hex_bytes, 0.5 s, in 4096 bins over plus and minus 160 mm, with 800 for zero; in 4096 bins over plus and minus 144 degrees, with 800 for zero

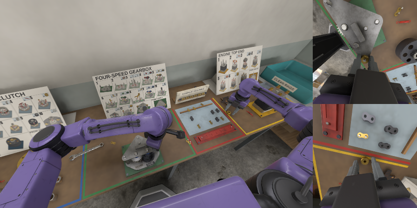R 489 603 469, 0 100 0, -70 0 72, 39. L 2 511 201, 0 100 0, 33 -1 94, 24. Base. Camera 632, 0 75 66, 100 0 0

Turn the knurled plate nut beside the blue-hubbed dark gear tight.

80280288780080080094B800800800800800800FFF800800800
